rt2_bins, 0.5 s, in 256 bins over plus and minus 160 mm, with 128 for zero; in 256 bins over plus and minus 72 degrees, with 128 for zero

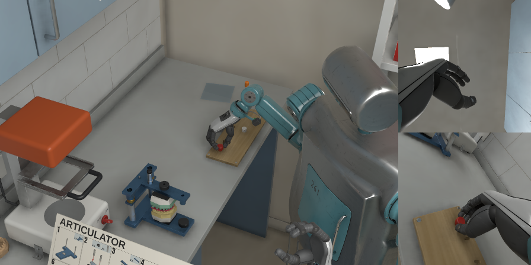R 158 -553 937, 0 0 -100, 96 -28 0, 14, tips 15 33 124, 24 63 125, 6 62 125. L 384 216 1344, 85 -7 52, 53 9 -84, 36, tips 15 -21 124, 24 -72 126, 6 -72 125. Base. Camera 841 831 2207, -31 -72 -62, -92 40 0

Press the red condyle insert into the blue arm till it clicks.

0 151 140 175 129 128 139 254 128 128 128 128 128 128 128 128 128 128 128 128 128 128 128 159 128 128 128 128 128 128 128 128 128 128 128 128
